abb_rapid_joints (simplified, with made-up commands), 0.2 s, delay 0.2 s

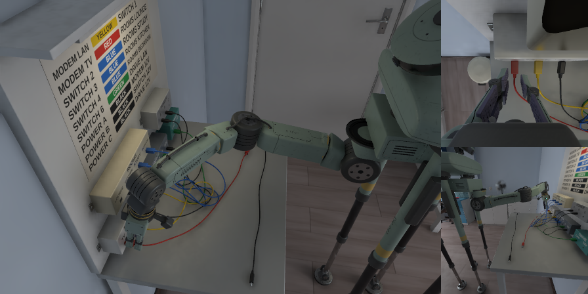R joints 5 100 -87 67 84 -89 62, 846 302 99, 27 0 -96, -1 -100 0, 24. Torso joints 602. Base. Camera 530 758 894, 12 -74 -67, -99 -16 0
MoveAbsJ [5.3,100.3,-86.8,66.7,84.2,-89.5,61.8], v10, fine, tool0;
g_MoveTo 24.0;
Set_torso [602.2];
Set_base [0.0,0.0,0.0];

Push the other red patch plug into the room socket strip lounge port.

MoveAbsJ [10.0,105.3,-83.2,77.7,88.4,-95.9,75.4], v300, fine, tool0;
